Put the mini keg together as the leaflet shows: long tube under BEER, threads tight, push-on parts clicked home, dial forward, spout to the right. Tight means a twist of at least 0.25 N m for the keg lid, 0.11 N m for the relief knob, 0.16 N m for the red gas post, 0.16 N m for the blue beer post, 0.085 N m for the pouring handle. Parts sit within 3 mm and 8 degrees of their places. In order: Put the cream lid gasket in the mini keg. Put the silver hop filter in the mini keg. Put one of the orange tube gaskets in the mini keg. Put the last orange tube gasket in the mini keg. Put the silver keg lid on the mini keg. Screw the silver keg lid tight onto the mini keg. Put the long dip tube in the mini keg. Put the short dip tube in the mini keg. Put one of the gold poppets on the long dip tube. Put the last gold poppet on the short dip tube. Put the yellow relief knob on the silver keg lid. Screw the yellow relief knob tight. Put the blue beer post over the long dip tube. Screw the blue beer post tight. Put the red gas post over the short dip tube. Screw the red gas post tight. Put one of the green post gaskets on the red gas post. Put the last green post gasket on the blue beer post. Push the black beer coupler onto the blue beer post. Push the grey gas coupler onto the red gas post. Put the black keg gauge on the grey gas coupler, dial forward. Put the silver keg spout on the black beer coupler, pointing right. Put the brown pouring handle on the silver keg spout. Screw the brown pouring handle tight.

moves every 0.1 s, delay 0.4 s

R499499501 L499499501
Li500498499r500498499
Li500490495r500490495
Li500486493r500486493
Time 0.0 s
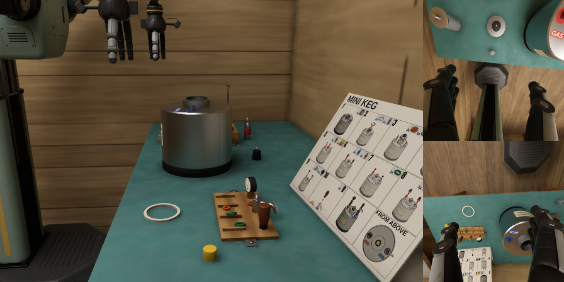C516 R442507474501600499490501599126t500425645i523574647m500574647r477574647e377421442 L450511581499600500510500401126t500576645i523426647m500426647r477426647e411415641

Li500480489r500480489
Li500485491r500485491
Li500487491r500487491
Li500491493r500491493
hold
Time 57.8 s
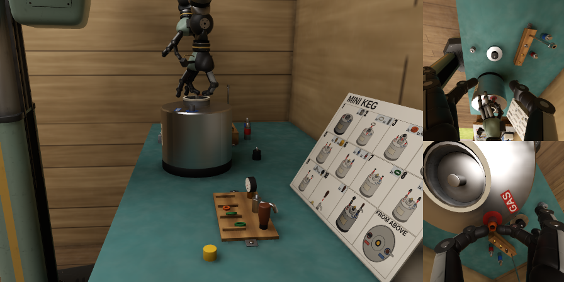C516 R494542538499600504417496556012t500483629i523581644m500513630r477581644e501438468 L479512603503597477599500513057t500538645i523399631m500463646r477400632e405424632

Ri500517489m500503501r500517489
Ri500513490r500513490
Ri500508493r500508493
hold
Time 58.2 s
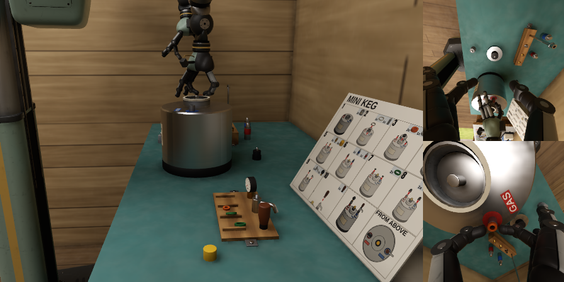C516 R494542538499600504417496556021t500479629i523588641m500517630r477588641e501438468 L479512603503597477599500513057t500538645i523399631m500463646r477400632e405424632

hold
Ri500507494
hold
R499495498i500504496
R499488497i500502498
R495485488t500497500m500503500
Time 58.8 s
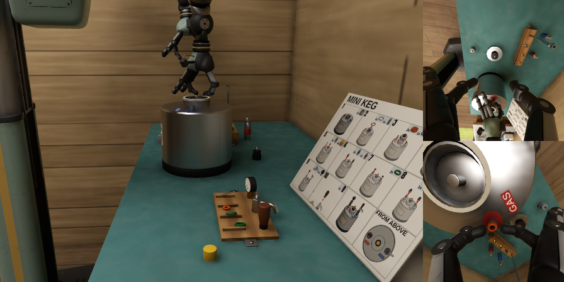C516 R494542538499600504417496556022t500479629i523598633m500519630r477597634e501438468 L479512603503597477599500513057t500538645i523399631m500463646r477400632e405424632

R490486472500501501500e507489477
R486487458500501502500t500498500m500503500e510489464
R484488450501501502500e509491458
R485490448
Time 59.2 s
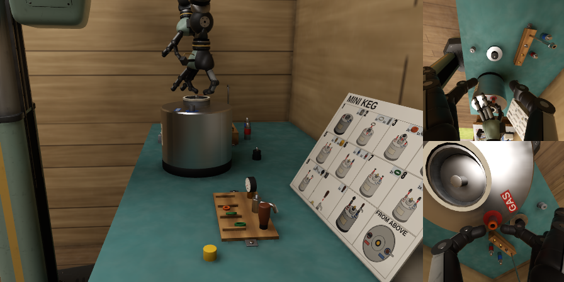C516 R494539537499600504417496556022t500479629i523602629m500519630r477597634e502435466 L479512603503597477599500513057t500538645i523399631m500463646r477400632e405424632

R487493447500501502500
R491497448
R497502447500501502500
R504508447e497503446
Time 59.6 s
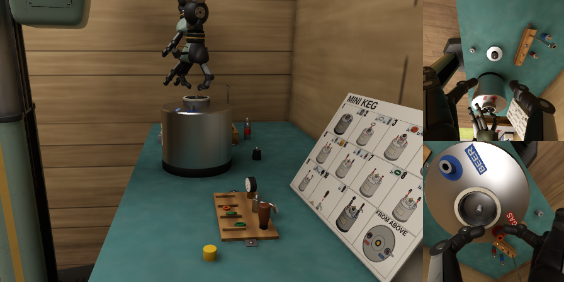C516 R487533516497600506418494557028t500477629i523603629m500522631r477597634e506431447 L479512603503597477599500513057t500538645i523399631m500463646r477400632e405424632

R510513448500501502500e493505448
R514516449500501502500e490508448
R516518452
R518520453500501501500
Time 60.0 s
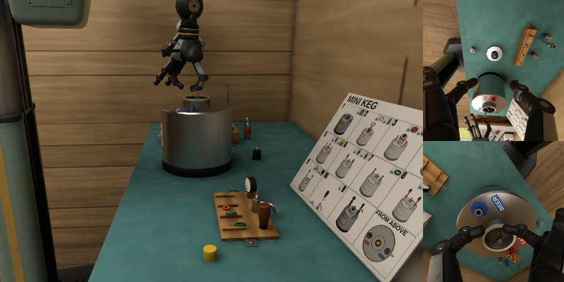C516 R486534493495600506419492558028t500477629i523603629m500522631r477597634e506431424 L479512603503597477599500513057t500538645i523399631m500463646r477400632e405424633

R519521453501501501500
R518520454501501501500
R518521454500501501500e480517464
R517524457500501501500
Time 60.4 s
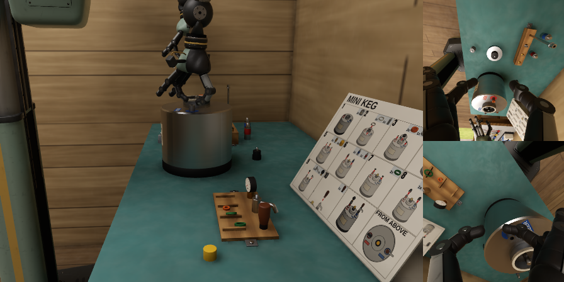C516 R493542471492599507420490559028t500477629i523603629m500522631r477597634e500436402 L479512603503597477599500513057t500538645i523399631m500463646r477400632e405424633

R515528461501501501500
R512530468
R509531475500500500500e494520494
R507532481
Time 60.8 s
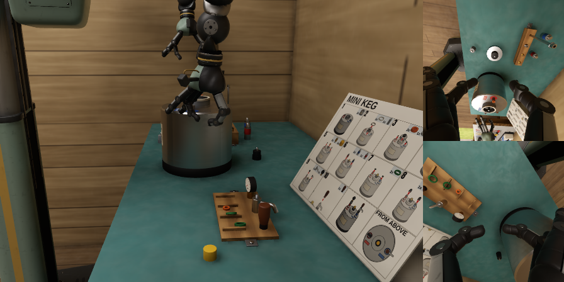C516 R501552451490599508421487560028t500477629i523603629m500522631r477597634e491443385 L479512603503597477599500513057t500538645i523399631m500463646r477400632e405424633

R505533485
R504535489
R502536493
R500531496
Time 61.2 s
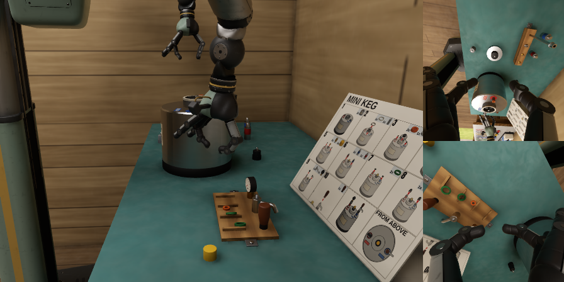C516 R506567440489599508421486560028t500477629i523603629m500522631r477597634e488450381 L479512603503597477599500513057t500538645i523399631m500463646r477400632e405424632

R499524498
R500514499
R499505500
R499500500
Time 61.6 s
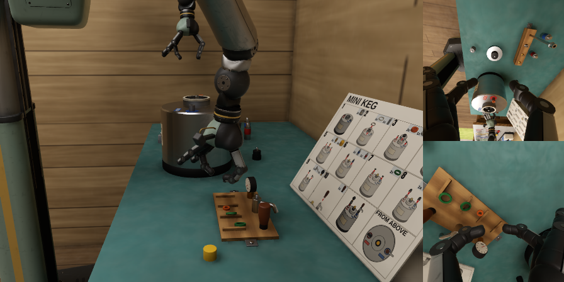C516 R507580436489599508421486560028t500477629i523603629m500522631r477597634e489458384 L479512603503597477599500513057t500538645i523399631m500463646r477400632e405424632

hold
hold
hold
R500498499499496500500t500505500m500497500r500506495
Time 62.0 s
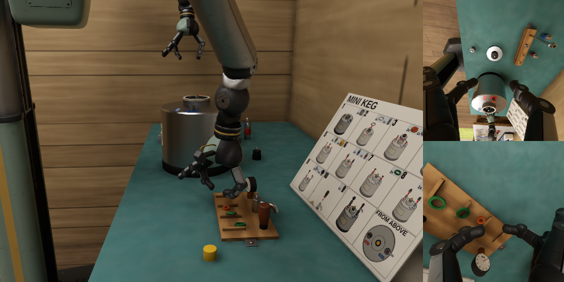C516 R507586436489599508421486560028t500477629i523603629m500522631r477597634e489460386 L479512603503597477599500513057t500538645i523399631m500463646r477400632e405424633

R501496498499491499500t500506500m500495500e500502501
R503494497499482497500
R504494495498473495500m500495500
R505493495498467493500t500502500m500495500e502498502
R505494494498466493500t500502500m500495500e498500497
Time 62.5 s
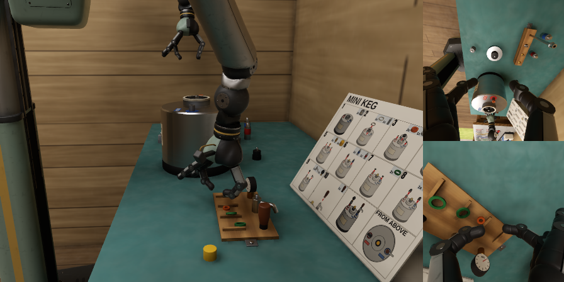C516 R508585436489599507417487555023t500480629i523603629m500520631r477600632e489460386 L479512603503597477599500513057t500538645i523399631m500463646r477400632e405424632

R504499494499472495500t500503500m500495500e499499498
R503503496500480496500t500504500m500496500
R502507498500489497500t500504500
R500510499t500500499m500499500
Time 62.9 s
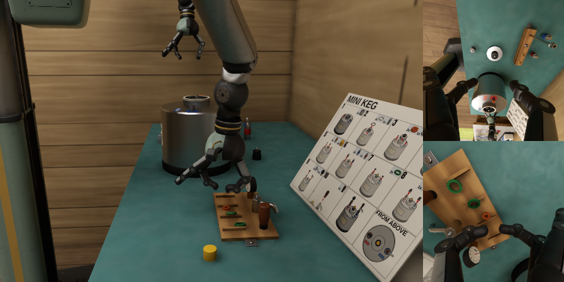C516 R510583434495600501402495518015t500482629i523603629m500515631r477603629e489459385 L479512603503597477599500513057t500538645i523399631m500463646r477400632e405424632

R500507499t500503498i500498502m500494497r500499501
Rt500501500i500499500m500499500r500500499
Rt500501499m500498499r500499500
Rt500505498i500497503m500494497r500498502
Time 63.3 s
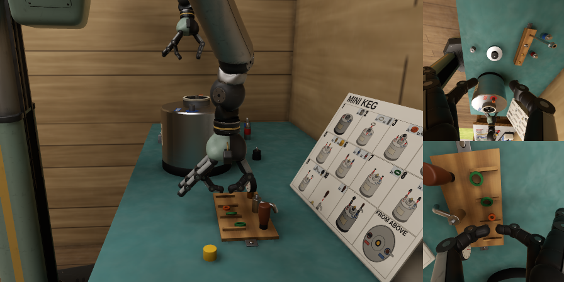C516 R512586432500600500400500492007t500486629i523603629m500511631r477603629e489460385 L479512603503597477599500513057t500538645i523399631m500463646r477400632e405424632

R499500500t500501500i500502499m500502501r500504496
Rt500501501r500504496
R499499500
Rr500504496
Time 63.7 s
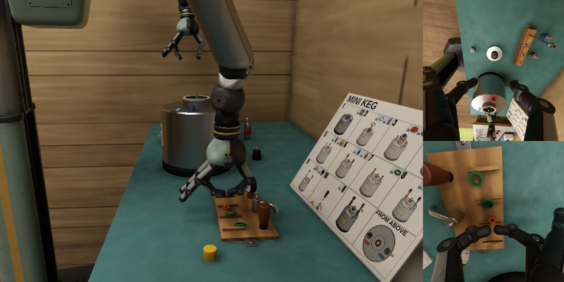C516 R512586432500600500400500493003t500487628i523601630m500508629r477599632e489460386 L479512603503597477599500513057t500538645i523399631m500463646r477400632e405424632

R499499500500501500500t500498500m500502500r500504496
R498500501500505502500t500495500m500505500r500504496
R496501502500512503500t500491500m500509500
R493502505501523506500t500489500m500511500
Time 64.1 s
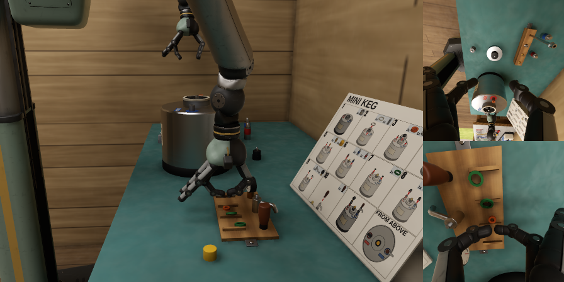C516 R512586432500600500400500493004t500488629i523603629m500509630r477599632e489460386 L479512603503597477599500513057t500538645i523399631m500463646r477400632e405424632

R491504506501531508500
R492507506501530507500
R493509505502523506500
R495510502502512503500r500504496
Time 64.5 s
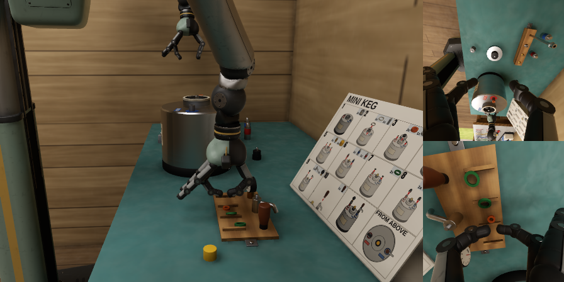C516 R510587434495600501401495512018t500481629i523603629m500517630r477599632e490462386 L479512603503597477599500513057t500538645i523399631m500463646r477400632e405424632

R498510500501504501500
R500509500
R499507500e504502507
R497503498r500504496
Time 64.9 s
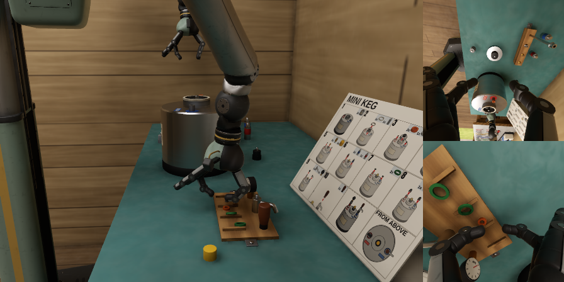C516 R508591436488599506411487544028t500477628i523603629m500522630r477599632e489466387 L479512603503597477599500513057t500538645i523399631m500463646r477400632e405424632

R495503497
R494503495t500499502
R493502494r500504496
R494499495t500499503
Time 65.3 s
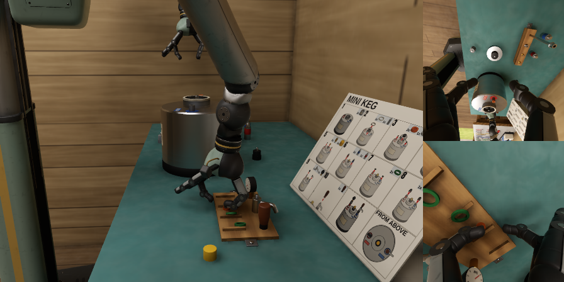C516 R508594436488599506412486546028t500477627i523603629m500522630r477599633e489467388 L479512603503597477599500513057t500538645i523399631m500463646r477400632e405424632

R496494496
R498489498r500504496
R499485500
R499486500t500500499
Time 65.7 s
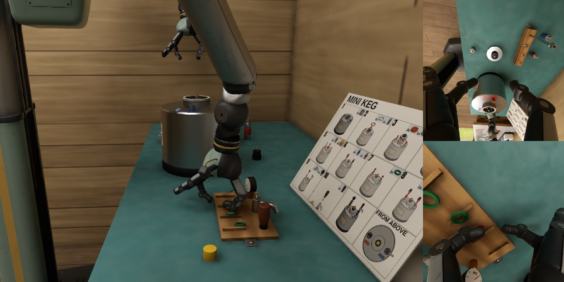C516 R507594435488599506412487545028t500477628i523603629m500522630r477598633e489466387 L479512603503597477599500513057t500538645i523399631m500463646r477400632e405424633

R499489500
R500494500r500506494
hold
Rr500504496
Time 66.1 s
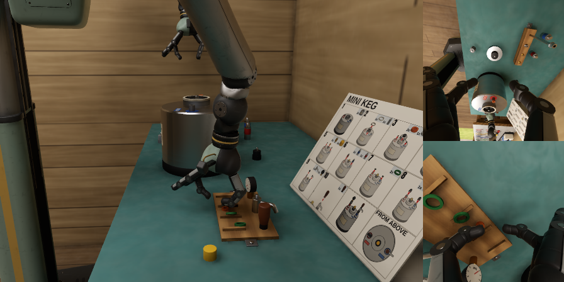C516 R506589434488599506412486546029t500476630i523603629m500522630r477598633e488464385 L479512603503597477599500513057t500538645i523399631m500463646r477400632e405424632

Rr500504496
hold
Rr500504496
hold
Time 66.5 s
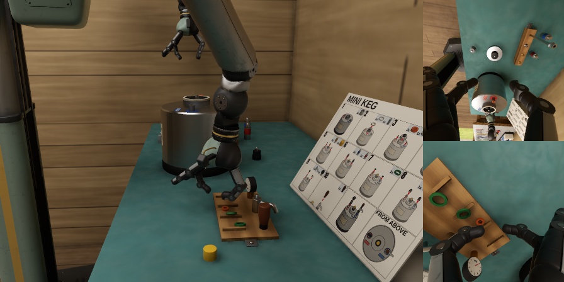C516 R506587434487599506412486545029t500476629i523603629m500522630r477598633e488463384 L479512603503597477599500513057t500538645i523399631m500463646r477400632e405424632

hold
R501498499499495499500t500501500m500499500
R503496498499488497500t500504499i500498502m500494498r500503497
R506493497499478494500t500501500i500499500m500499500r500504496
R509493495498470492500t500504499i500498502m500494498r500503497
R509496495498470492500t500500501i500501499m500502501r500502498
R507501496499476494500i500504497
R504507498500486496500t500499500i500503497
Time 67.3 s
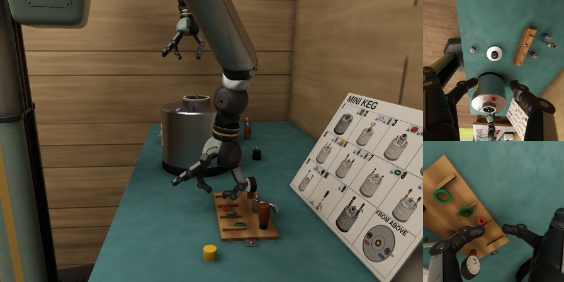C516 R507586434490599504407489534024t500477629i523602630m500519630r477598634e488461384 L479512603503597477599500513057t500538645i523399631m500463646r477400632e405424632

R501512499m500501501e504504507
R500509499
hold
hold
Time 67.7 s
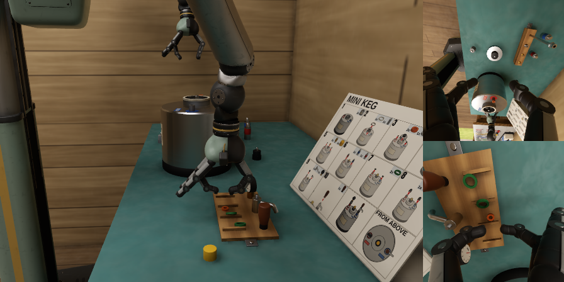C516 R511585432499600499400499494024t500478629i523602630m500520630r477596635e489460385 L479512603503597477599500513057t500538645i523399631m500463646r477400632e405424632

hold
hold
R500503501
R500507502
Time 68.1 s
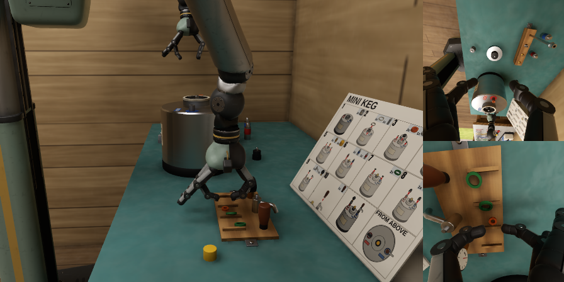C516 R511588432500600500400500493025t500478629i523603629m500520631r477595635e489461386 L479512603503597477599500513057t500538645i523399631m500463646r477400632e405424633

R499511501
R499512501
R499510500
R499506500
hold
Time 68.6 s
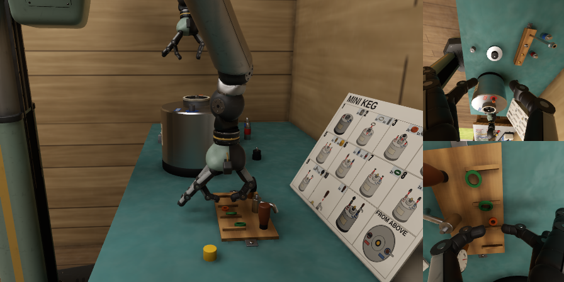C516 R512591432500600500400500493025t500478629i523603629m500520631r477595635e490463388 L479512603503597477599500513057t500538645i523399631m500463646r477400632e405424632

R499500500
Rt500502500m500498500r500507494
Ri500499501m500497499
Ri500500501m500499500
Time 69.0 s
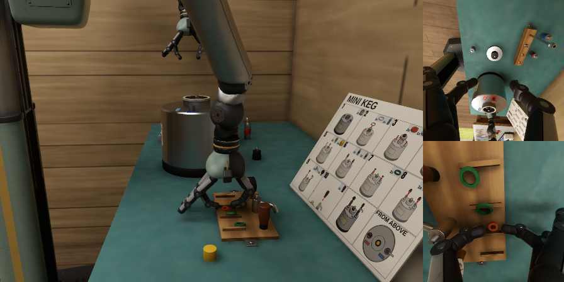C516 R512595433500600500400500493025t500478629i523603629m500520631r477595635e490465389 L479512603503597477599500513057t500538645i523399631m500463646r477400632e405424633

R500501499i500499501m500498499
R500502499t500503499i500495504m500496498r500500499
R499501500t500502500i500499500m500497500r500503497
Rt500504501m500496501
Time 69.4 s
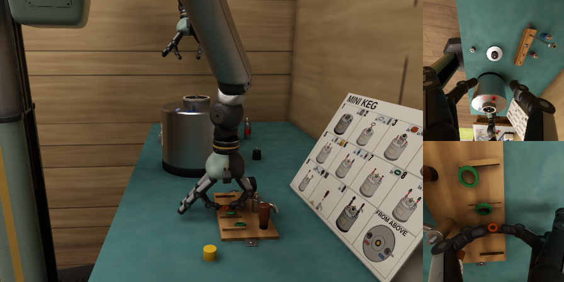C516 R512595433500600500400500493022t500479629i523603629m500518630r477600632e490465389 L479512603503597477599500513057t500538645i523399631m500463646r477400632e405424633

Ri500506495m500497501
Rt500504501m500496501
Rt500501500m500495500
Rt500500499i500502498m500498499r500503497
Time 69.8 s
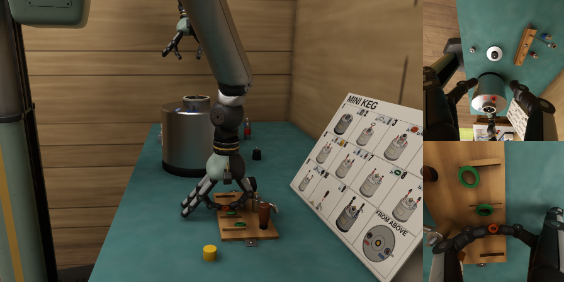C516 R512595433500600500400500493016t500482628i523597634m500515630r477598633e490465389 L479512603503597477599500513057t500538645i523399631m500463646r477400632e405424633

Rt500502498i500498502m500496497r500500499
Ri500495505r500498502
Rt500503499i500494505m500495498r500497502
Ri500494505r500497502
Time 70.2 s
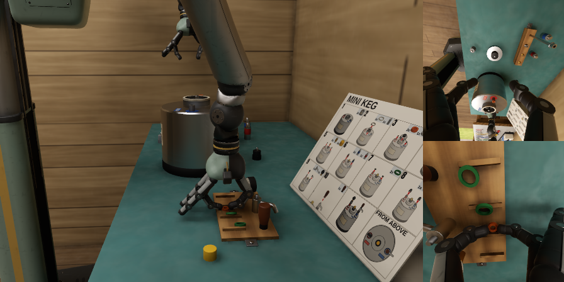C516 R512595433500600500400500493012t500483629i523602630m500513631r477599632e490465389 L479512603503597477599500513057t500538645i523399631m500463646r477400632e405424632

Ri500494505r500497502
Rr500495504
Ri500498502r500494504
R499499499t500503499r500497502
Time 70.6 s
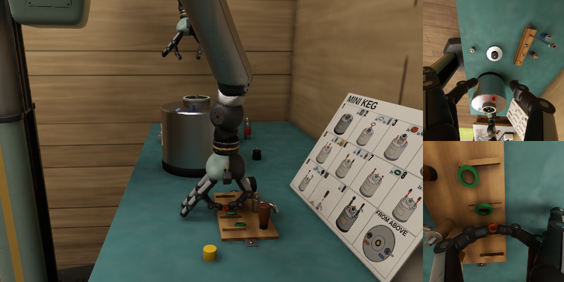C516 R512595433500600500400500493012t500483628i523597634m500513630r477595636e490465389 L479512603503597477599500513057t500538645i523399631m500463646r477400632e405424632

Rr500500499
Rr500499501
Rm500497499r500498501
Rt500502500i500503498
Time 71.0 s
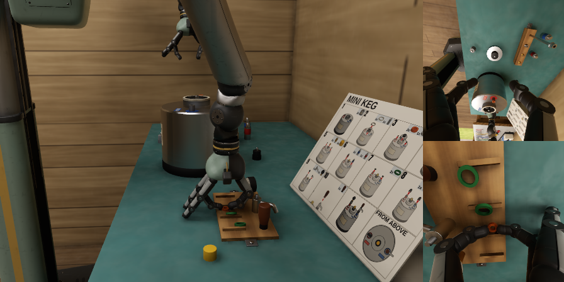C516 R511595433500600500400500493012t500483628i523592638m500512630r477590639e490465389 L479512603503597477599500513057t500538645i523399631m500463646r477400632e405424632

Ri500504497r500502498
Rr500501499
Rt500502499
R500497500
R500493500
